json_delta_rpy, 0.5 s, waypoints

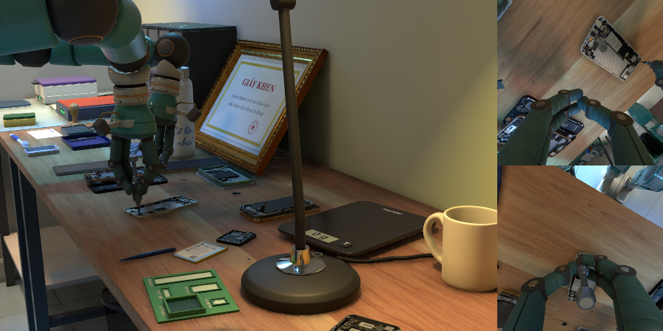R 509 -121 64, 0 -1 -100, -49 87 -1, 4, tips 0 -11 145, 12 10 146, -12 11 145. L 581 20 57, -28 -12 -95, -70 -65 29, 0, tips 0 4 144, 12 -4 146, -12 -5 146. Base. Camera 172 -1256 391, 43 87 -25, 90 -45 -2

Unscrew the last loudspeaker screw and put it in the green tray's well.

{"right": {"position": {"x": 0.1, "y": 0.2, "z": 2.6}, "grip": 0.00, "thumb": {"thumb_x": 0.0, "thumb_y": 20.2, "thumb_z": -10.1}, "index": {"index_x": 0.0, "index_y": -15.6, "index_z": -7.6}, "middle": {"middle_x": 0.0, "middle_y": -16.7, "middle_z": -7.8}}, "left": {"position": {"x": 0.0, "y": 0.0, "z": -0.2}, "thumb": {"thumb_x": 0.0, "thumb_y": -1.6, "thumb_z": 0.1}, "index": {"index_x": 0.0, "index_y": 2.2, "index_z": -0.3}, "middle": {"middle_x": 0.0, "middle_y": 0.8, "middle_z": -0.3}}, "base": {"forward": 0.2, "left": 0.0, "turn_left": 0.0}}
